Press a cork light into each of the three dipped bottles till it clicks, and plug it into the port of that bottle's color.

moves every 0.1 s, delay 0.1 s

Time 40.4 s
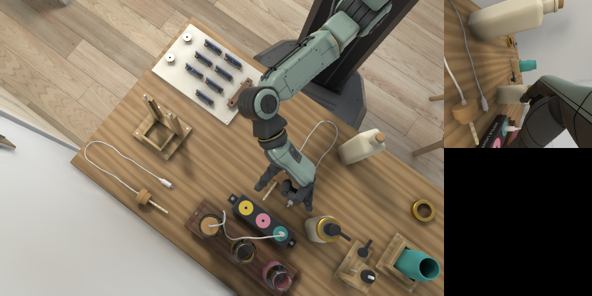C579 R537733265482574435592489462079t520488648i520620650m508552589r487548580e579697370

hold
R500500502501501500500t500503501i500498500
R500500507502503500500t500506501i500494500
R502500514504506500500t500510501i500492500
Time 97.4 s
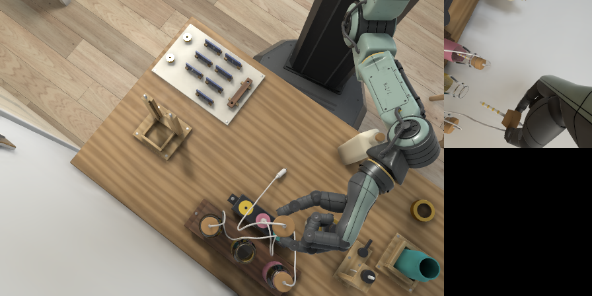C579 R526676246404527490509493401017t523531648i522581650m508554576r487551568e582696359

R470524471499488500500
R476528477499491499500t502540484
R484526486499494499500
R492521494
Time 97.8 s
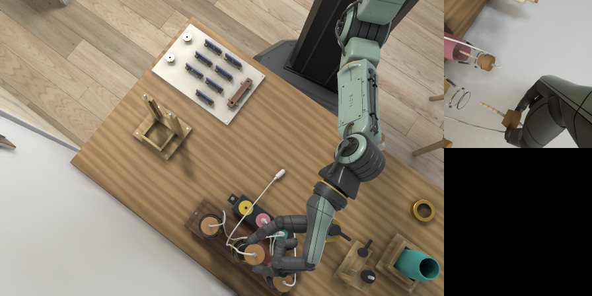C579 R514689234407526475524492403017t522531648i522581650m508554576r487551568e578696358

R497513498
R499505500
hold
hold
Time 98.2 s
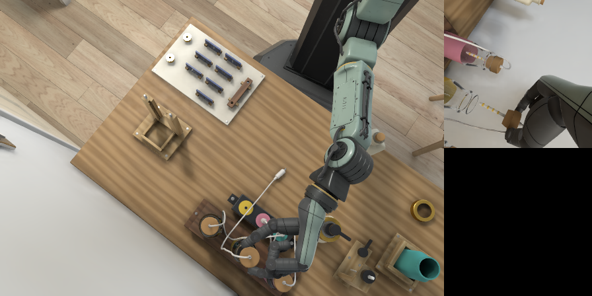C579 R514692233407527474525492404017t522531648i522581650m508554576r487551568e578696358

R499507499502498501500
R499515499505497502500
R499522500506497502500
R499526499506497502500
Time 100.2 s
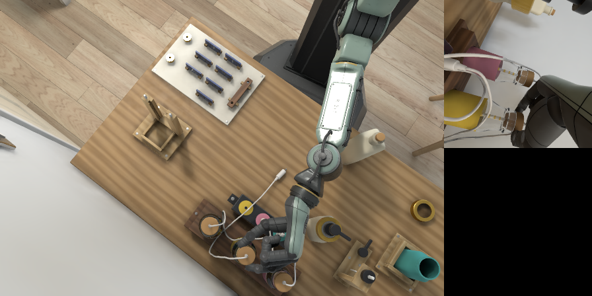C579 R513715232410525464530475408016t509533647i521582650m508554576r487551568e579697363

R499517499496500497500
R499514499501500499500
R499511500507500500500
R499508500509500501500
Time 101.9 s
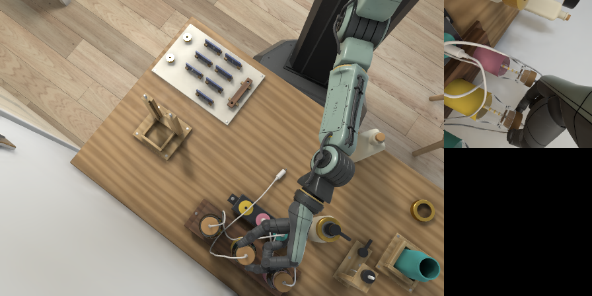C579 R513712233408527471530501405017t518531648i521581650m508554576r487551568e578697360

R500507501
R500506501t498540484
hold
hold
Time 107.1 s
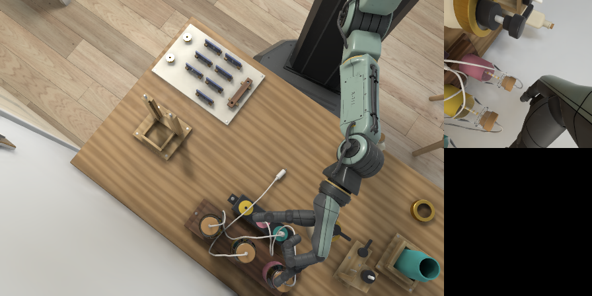C579 R524702236408527471530502405081t519487647i520623649m508553589r487549579e580697364

R506494502503499496500t500509501i499495501
R509497505504498492500t500511501i500493501
R509504509506498489500t500511500i500493500
R507512515507497487500t500511500i500495499
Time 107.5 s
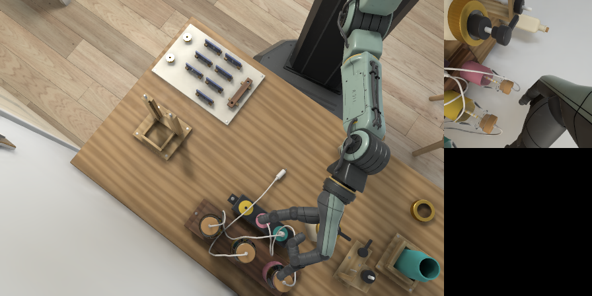C579 R527701238411536471532503405066t519498649i519613652m508553589r487549579e580697364

R504519519507496485500t500511500i500497498
R502523520507496485500t500509498i500496499
R501524521508496485500t500510491i500493500
R501523521508495485500t502511483i500491496
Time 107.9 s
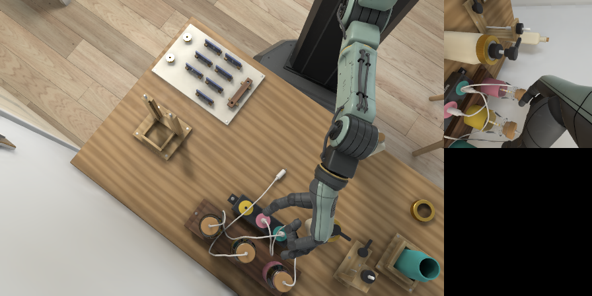C579 R530712247426560471540506409047t520513646i519606650m508553589r487549579e581697369

R501523521507495485500t502509483i500489490
R501523522507495485500t502505489i502490485
R501522522507494485500t501506496i502491485
R500522522507493486500t500508498i502492490
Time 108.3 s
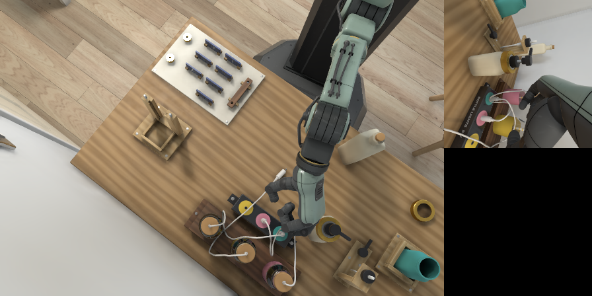C579 R531722256441576472548505413031t522523630i521592637m508553589r487549579e581697371

R500523522508493486500t500510499i501491496
R501523522508493486500i501490499
R501523521508493486500i501495500
R501524522508493486500t500499500i500496500
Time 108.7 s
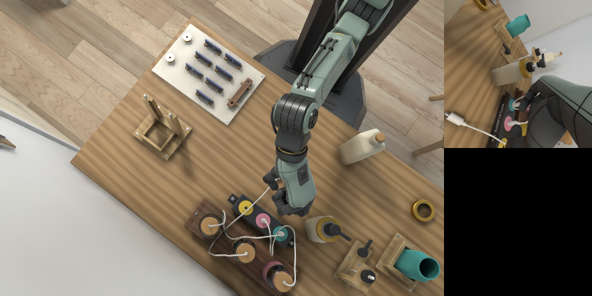C579 R533734267465591476560502420014t522533629i523580631m508553589r487549579e580697370

R500524521508492487500t500499500
R500524517507493488500t500501500
R500522513506494489500t501500500i500498499
R500517508505495492500t501504499i501495498m500500497r500500497
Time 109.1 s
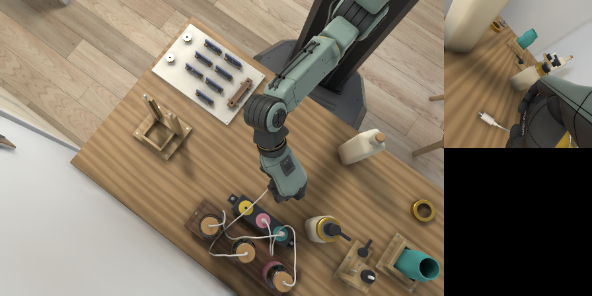C579 R534744275483597482568498427013t522533629i523579631m508553589r487549579e577697367

R499511503504496495500t500501500i500501500m499500500r500500501
R500506501m500500501r500500501
Ri499503501
hold
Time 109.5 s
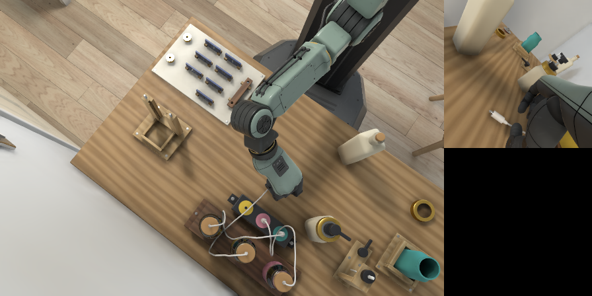C579 R534748276490598485571497430012t522534629i523579630m508553589r487549580e574697364

hold
R504506504
R508512507501500499500
R508515508
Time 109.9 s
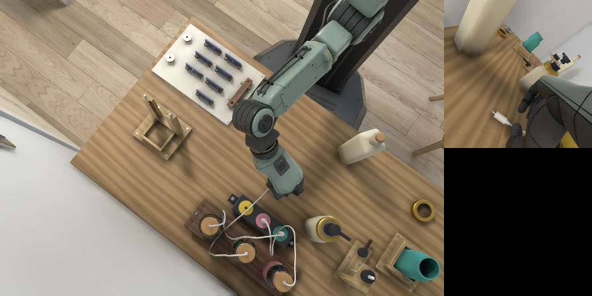C579 R536750278491599486571497430012t522534629i523579631m508553590r487549580e575697365

R506515506
R504513504
R502511502
R500510500
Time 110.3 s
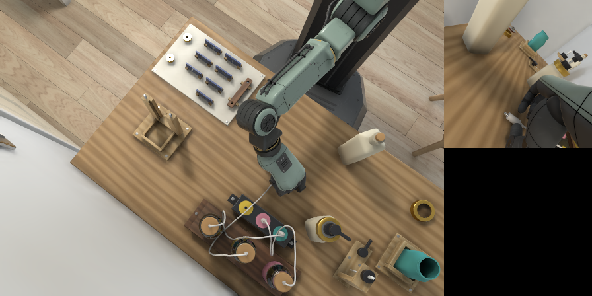C579 R538757280491599486571497430012t522534629i523579631m508553590r487549580e577697367

R500508500
R500504500
hold
hold
Rt500503500i500497500
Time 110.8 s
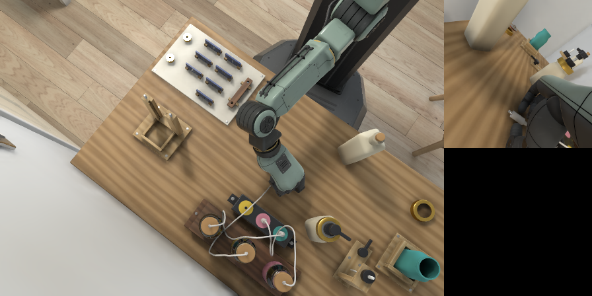C579 R538758280491599486571496430012t522534628i523579630m508553590r487549580e577697367

Rt500505500i500496500
Ri500496500
Ri500496500
Ri500496501
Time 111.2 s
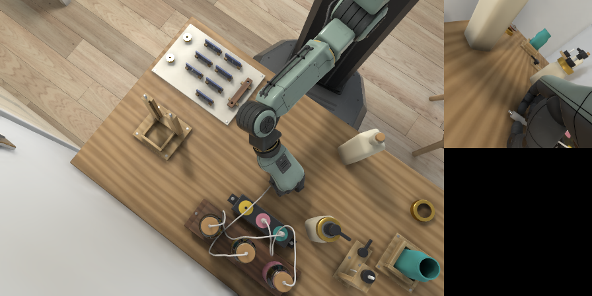C579 R538758280491599486571496430006t522539628i524575630m508553590r487549580e577697367

Rt500501500i500496501
Rt500501500i500496501
R500502500501500500500t500503500i500496500
Rt500503500i501495500
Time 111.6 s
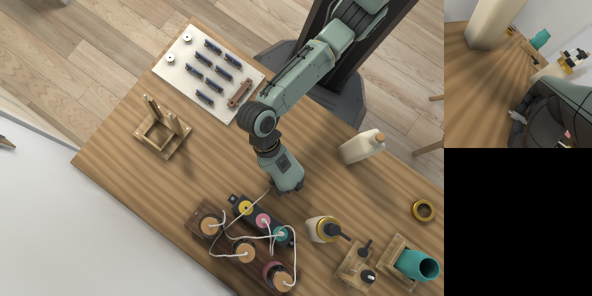C579 R538758280491599487571497430002t522540629i524570630m508553590r487549580e576697367

Rt500499500i500500501
R499502501500500500500t500501499i500499500m500500499r500500499
Rt501504498i501497498m500499496r500500496
Rt501505498i501495498
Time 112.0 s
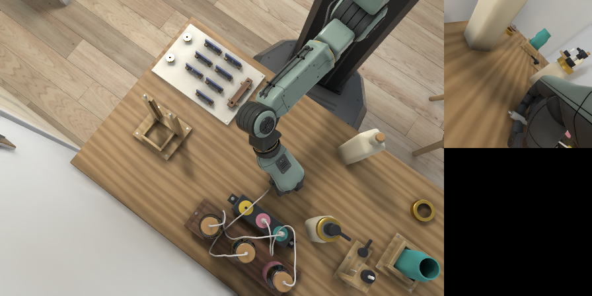C579 R538758280492599487571497430001t522541628i525570630m508552588r487549578e576697367

Rm500500496r500500496
Rt500505498m500500496r500500497
Rm500500496r500500497
Rt501505498m500500496r500501497
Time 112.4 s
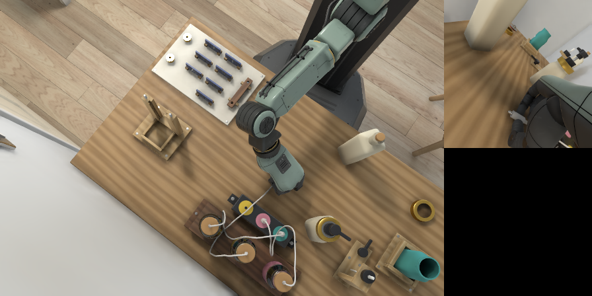C579 R538759280492599487571497430000t522542628i525569629m508552583r487549574e576697367

Rm500500496r500501497
hold
R500499500500502500500m500500497r500501497
R500496499499505500500
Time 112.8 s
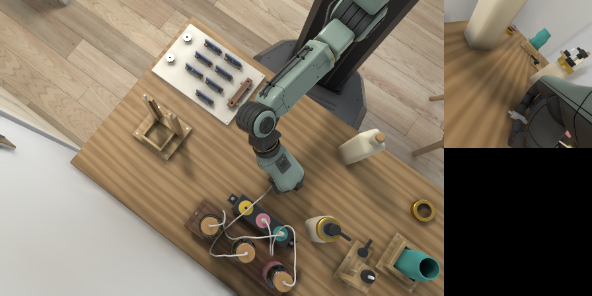C579 R538759280492599487571497430000t522542628i525569629m508552579r487550571e576697367

R498492497499508500500i501495498m500501498r500501497
R497490495499512500500t500503499i500497499r500501498
R496489493498515500500t500502500i500498500m500501500r500501500
R495489492497516499500m500500502r500500502
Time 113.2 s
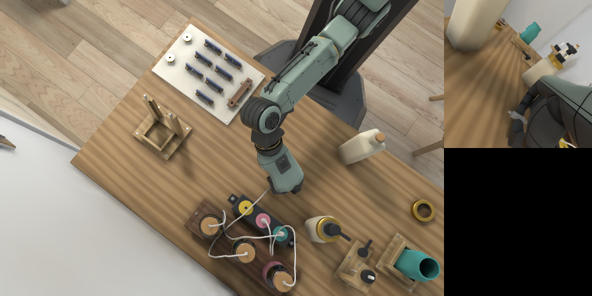C579 R537755278490599487559495420000t522542628i525569630m508553577r487551567e579697369

R495490492497517499500m500500503r500499503
R494491493497518499500
R493491494497518500500
R494491495497518500500t501502499
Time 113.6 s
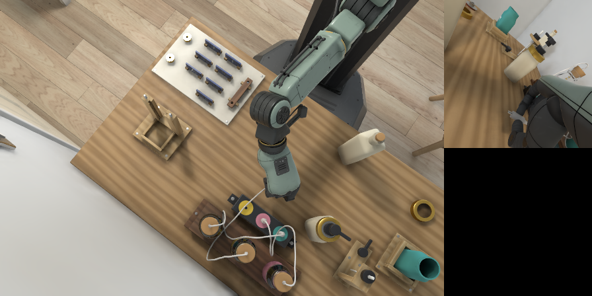C579 R534751275488598486536491407001t522541629i524569631m508553579r487550570e582697373

R494491495497518500500t501503498i500497498
R493491496496518500500t501502499
R492492497496517499500t501503499
R491492498496517499500
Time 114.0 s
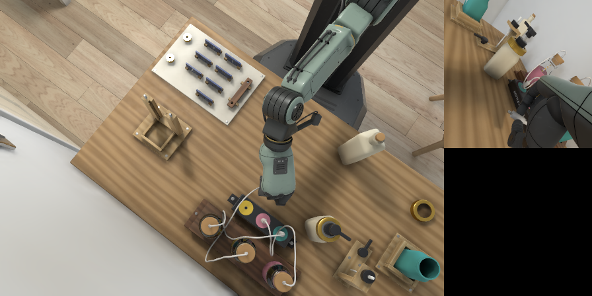C579 R531747273485598485509486401001t523541628i524569630m508553580r487550570e586697377

R491492498496517500500
R490492497496517500500
R488493497495518499500t500503499
R487493496495517499500t500504498m500500499r500500499
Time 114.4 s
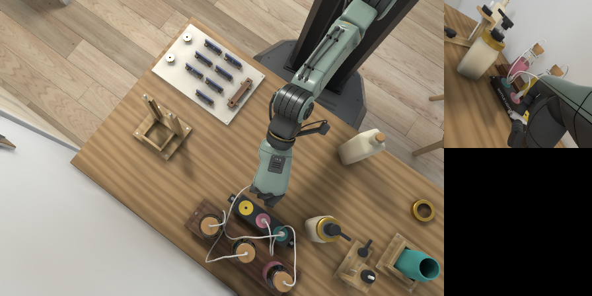C579 R526743272482597484482480404001t523541628i524569630m508553580r487550570e588697380

R486494494495517499500i501496498m500501498r500501498
R484495492494517498500t501505498i501495498m500501497
R484499490493515497500t501505498r500501498
R484504488494514497500
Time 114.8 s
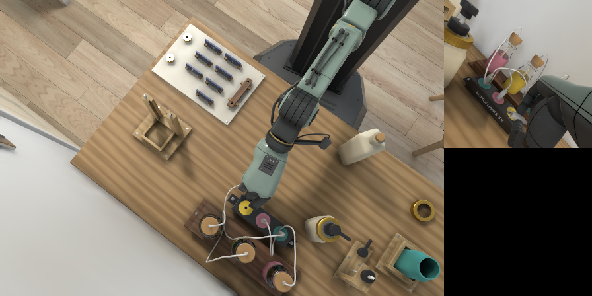C579 R519741269480596480457473414001t522542628i525569630m508554577r487551569e587697380

R486509490495511497500t501506498i501495498m500500499
R492512494496507498500
R497511498497504499500t501505498
R500505500t501504499i501496498
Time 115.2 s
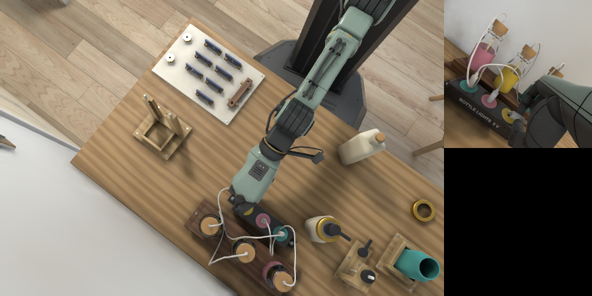C579 R514745265481595476444470423000t522542628i525569630m508554576r486551568e585697377

Rt500502500i500498499m500500501r500500501
Rm500499502r500499502
Rm500499503r500499503
R500503500m500499503
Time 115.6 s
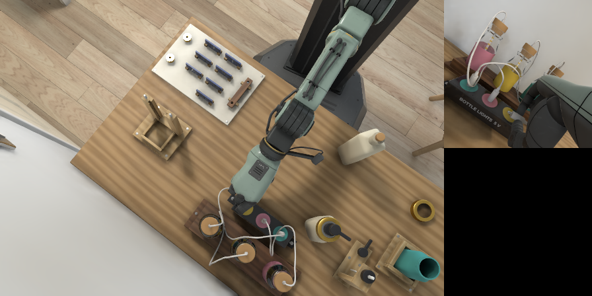C579 R514746265481595475444469424001t522541629i524569631m508553578r487551570e585697377

R500508500m500500503r500499502
R500510500499500499500r500499502
R500509500498500497500m500500502
R499507500497498494500
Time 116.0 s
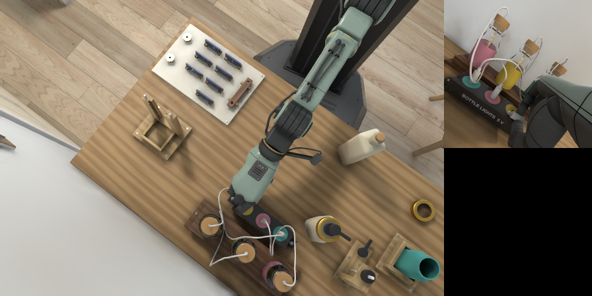C579 R514749265483595474443469424001t522541629i524569631m508553581r487550572e585697377

R499505500494497491500
R499504500492496490500
R499503501492495489500
R499503501492495488500t501503498
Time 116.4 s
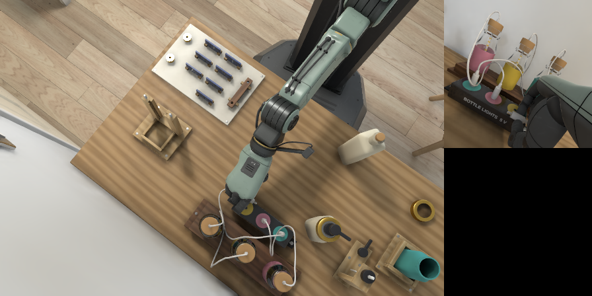C579 R515750264499593463443469424001t522541629i524569630m508553582r487550572e584697375

R500503500491495487500i501497499m500500499r500500499
R500503500490495486500t501504498m500500498r500501499
R500504500490494485500i500496499r500501498
R500504500490494485500m500500498r500501498
